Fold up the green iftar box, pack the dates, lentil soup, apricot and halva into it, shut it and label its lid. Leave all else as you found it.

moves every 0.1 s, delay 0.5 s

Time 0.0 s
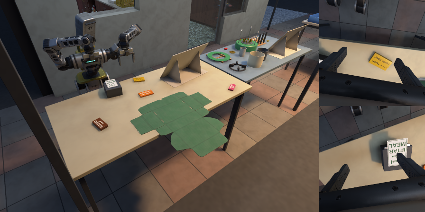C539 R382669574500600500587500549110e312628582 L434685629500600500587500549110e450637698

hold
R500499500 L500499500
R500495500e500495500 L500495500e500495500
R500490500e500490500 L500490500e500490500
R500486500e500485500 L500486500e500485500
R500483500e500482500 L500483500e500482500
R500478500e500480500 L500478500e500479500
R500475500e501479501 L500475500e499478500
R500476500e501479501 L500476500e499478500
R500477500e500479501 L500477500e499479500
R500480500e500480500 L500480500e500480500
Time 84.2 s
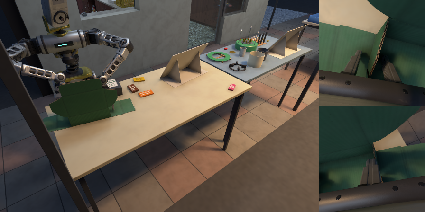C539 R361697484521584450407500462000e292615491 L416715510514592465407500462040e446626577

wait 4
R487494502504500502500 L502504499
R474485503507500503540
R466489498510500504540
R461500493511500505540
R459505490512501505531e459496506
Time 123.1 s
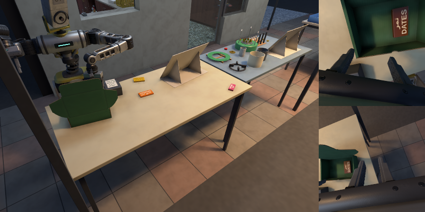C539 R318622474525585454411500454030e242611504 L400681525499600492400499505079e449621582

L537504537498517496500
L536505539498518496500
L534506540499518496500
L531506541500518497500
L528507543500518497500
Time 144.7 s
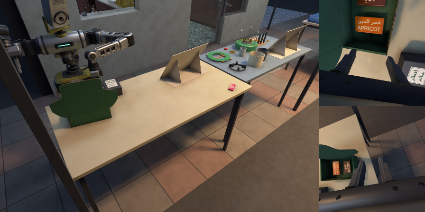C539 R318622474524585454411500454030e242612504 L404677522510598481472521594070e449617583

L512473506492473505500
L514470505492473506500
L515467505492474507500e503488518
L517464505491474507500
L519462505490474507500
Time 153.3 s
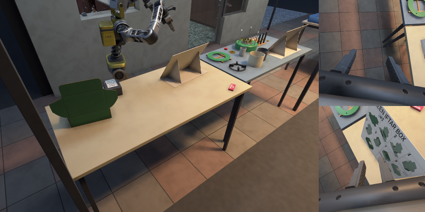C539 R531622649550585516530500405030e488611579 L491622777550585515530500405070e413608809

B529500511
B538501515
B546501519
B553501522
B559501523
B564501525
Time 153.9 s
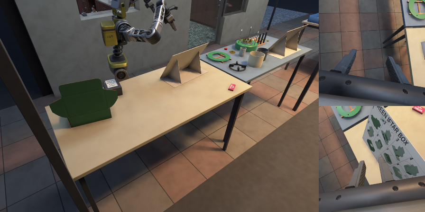C539 R536622652550585517532500405030e493611581 L494622780550585516531500405070e415608810

R501500501 B566502527
B567502528
L499500501 B567502527
B566501526
B563501525
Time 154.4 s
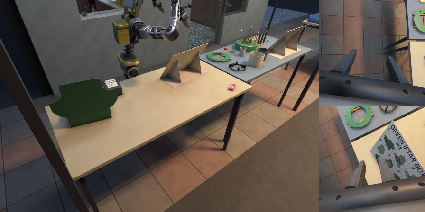C539 R564622672548585521539500408030e525611597 L512622796548585520539500408070e430608820

B558501524
B552502522
B545501519
L500500499 B537501515
R499500498 B529500511
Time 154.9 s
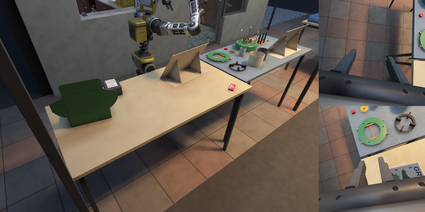C539 R599622701546585525548500412030e567611622 L534622820546585525548500412070e450608834

B519500507
B509500504
L498499499
hold
hold
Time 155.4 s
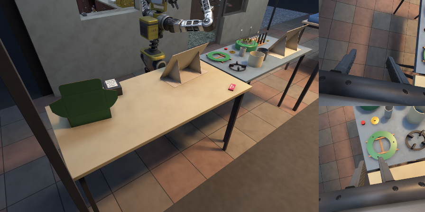C539 R621622724544585529554500416030e597611644 L548622837544585528554500416070e463608846

hold
hold
hold
R507507493503502503540
R515514486505505506540
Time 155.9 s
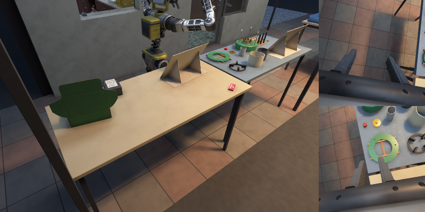C539 R623622727544585529555500417030e602611648 L549622839544585529555500416070e466608848

R522521478508507509540
R527526474510509511540
R528529471510510511500
R527529470509510511500
R526529470509510511500
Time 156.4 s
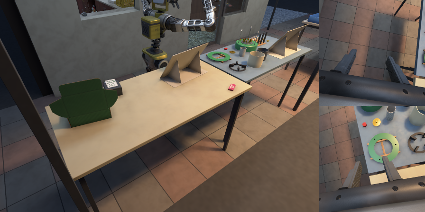C539 R626624725542586530553504416063e601613646 L549622840544585529555500417070e466608848

R525530469508510511500
R523530467507511510500
R522530466507511509500
R519531465506511509500
R517531464505511508500
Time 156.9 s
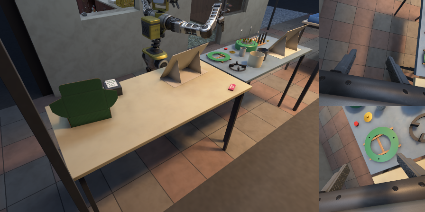C539 R640639710530587539535528411110e592620633 L550622839544585529555500416070e466608848

R514530462504511507500
R511529460503511506500
R507528458501512504500
R504527456499511503500
R502525454497510502500
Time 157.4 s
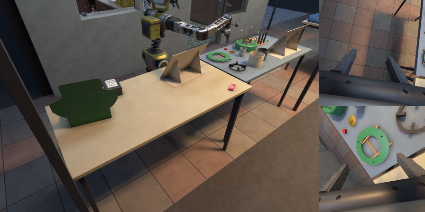C539 R652656692522586545510544411110e584623625 L550622839544585529555500416070e466608848

R501522452496510501500e486499491
R499519450494510500500e485500491
R497516449492510499500
R496514449491509499500
R495513448490508499500
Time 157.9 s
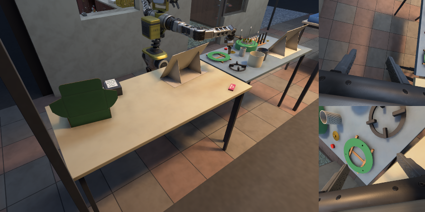C539 R657671669523587543487547413110e578622621 L550622839544585529555500416070e466608848

R496511447489508498500
R495509446489508498500
R494508446488507497500
R494508446487507497500e490499496
R494509447487507497500
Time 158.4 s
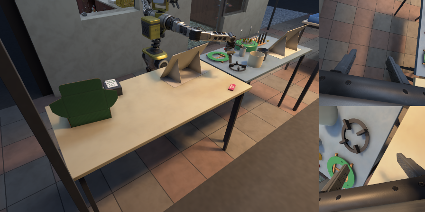C539 R657681642530591527471535411110e570621617 L550622839544585529555500416070e466608848

R494510447487507497500
R494512447487507497500
R494515450487506496500
R496518463490504497500
R498519478494503498500
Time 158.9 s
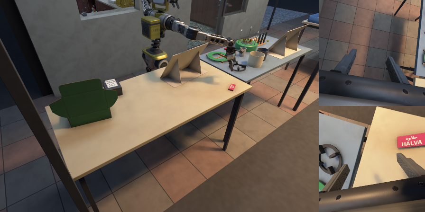C539 R654686612537593501460517410110e564619614 L550622839544585529555500416070e466608848

R499512491497501499500
R499504498
hold
R500500500
R500502500
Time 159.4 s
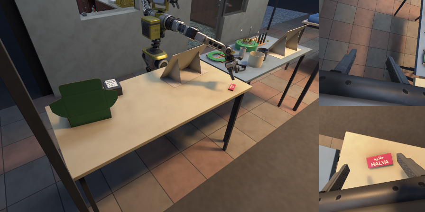C539 R652694587542588478451501413110e563618614 L550622839544585529555500416070e466608848

R499513499
R497524498
R497529498500501500500
R496529498
R498528499
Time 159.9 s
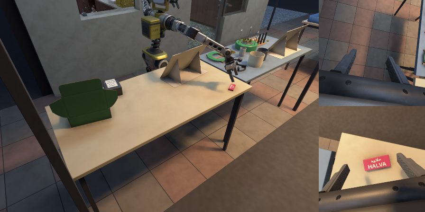C539 R652696586542588477451500413110e564619614 L550622839544585529555500417070e466608848

R499526499500500500497
R500517500
R500508500
R499503500
hold
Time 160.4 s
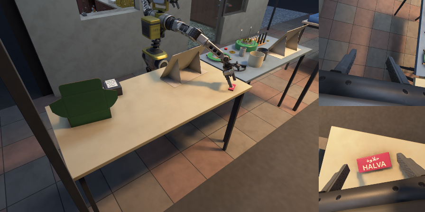C539 R650710585542588476450500413110e569621616 L550622839544585529555500416070e466608848

hold
R500500500500500500497
hold
R500500500500500500497
hold
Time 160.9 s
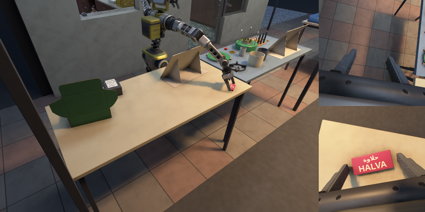C539 R650716585542588476450500413107e574624618 L550622839544585529555500416070e466608848

R501500500500500500497
hold
R500500500500500500497
hold
R500500500500500500497
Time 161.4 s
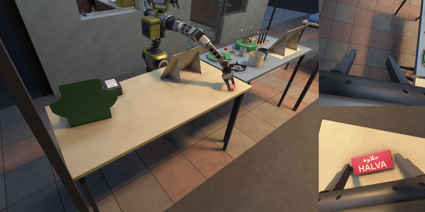C539 R650716585542588476450500413101e574624618 L550622839544585529555500417070e466608848

hold
R500500500500500500497
hold
R500500500500500500497
hold
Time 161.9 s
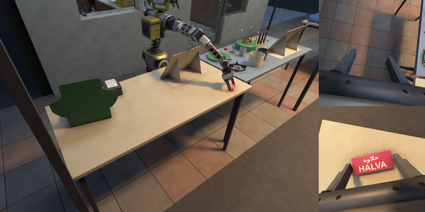C539 R650716585542588476450500413092e574624619 L550622839544585529555500416070e466608848

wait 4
R499500499
R498499499
hold
hold
hold
R500493500
R501482500e487496493
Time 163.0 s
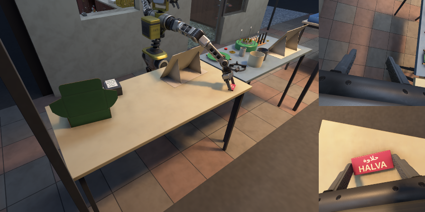C539 R650716585542588476450500413090e574624619 L550622839544585529555500416070e466608848

R502467504502500501500e479494491
R505455510504499502500
R509454520508498504500
R514460530512497505500
R518468540515496506500
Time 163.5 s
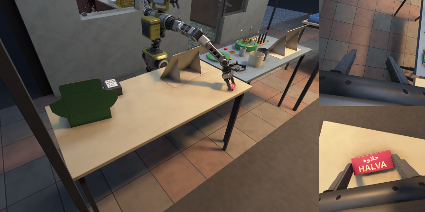C539 R650714585542588476450500413090e573623618 L550622839544585529555500417070e466608848

R519475546517496507500
R518479550516495507500
R515481551515494506500
R512481552513493504500
R510479552512493503500
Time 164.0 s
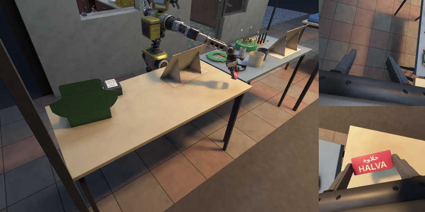C539 R654692595536593490453509412090e566620615 L550622839544585529555500417070e466608848

R507477551510492502500
R505476550508492501500
R502475549506492500500
R500473549505491498500
R498472548504491497500
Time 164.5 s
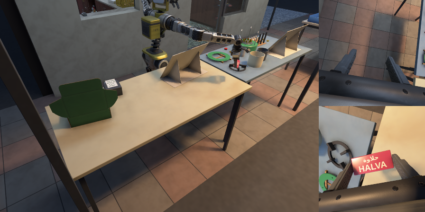C539 R662680623525595520460529413090e576622620 L550622839544585529555500417070e466608848

R496473547503491497500
R494473546502491496500
R492472546501490495500
R489472546500490494500
R488472545499490494500
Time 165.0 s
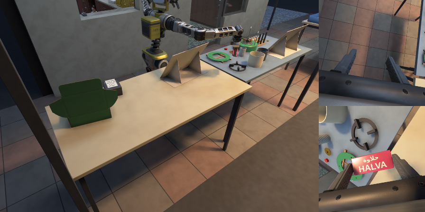C539 R663666650521591535475540412090e580623622 L550622839544585529555500417070e466608848

R486473544498490493500
R483474544498489492500
R481475542497489491500
R479476542495488491500
R477477541494488490500e513494512 Le500501500
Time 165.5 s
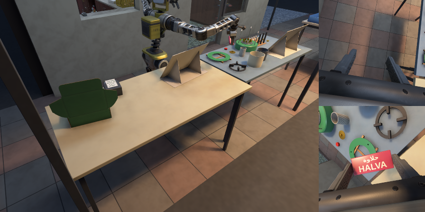C539 R658651675522589540495542410090e582622624 L550622839544585529555500417070e466608848

R475478540493488490500
R472478539492488489500
R470480539491487489500
R470481538490487489500
R470483535490488489500
